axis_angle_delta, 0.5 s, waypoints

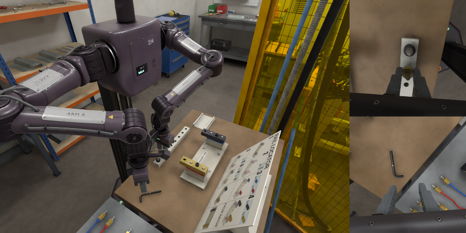R 342 -313 158, 0 1 -100, 70 -71 0, 40. L 252 -76 52, 0 0 -100, -100 -1 0, 20. Base. Camera 657 -591 772, -43 67 -61, 84 54 0

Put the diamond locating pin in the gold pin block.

right position: 0.0 0.0 0.0; rotation: -0.85 -0.44 -0.30 0.1
left position: 5.8 -0.4 6.8; rotation: 0.49 0.54 0.69 0.7; gripper: 0.0
base: 0.0 0.0 0.0
